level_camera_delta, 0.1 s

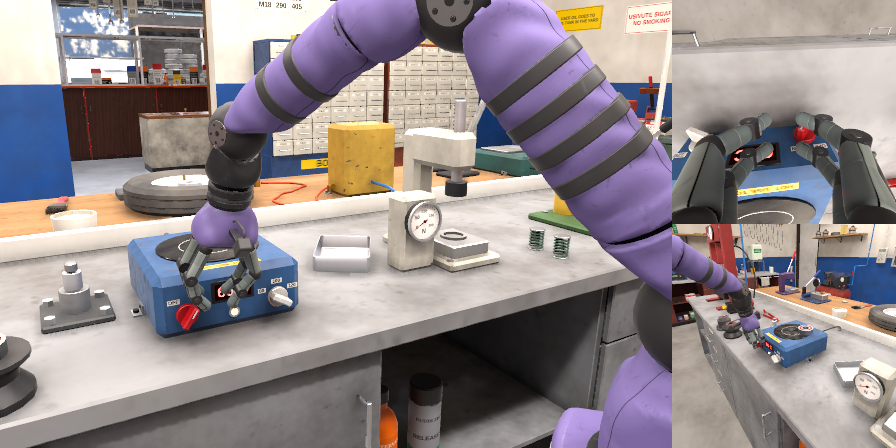R -177 309 756, -20 97 17, -87 -10 -48, 24, tips 18 -20 147, 18 20 146, -18 20 146, -18 -21 147. Camera 391, 0 26 97, 100 0 0

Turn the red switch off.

R489509495491500516501t500500500i500500500m500500500r500500500
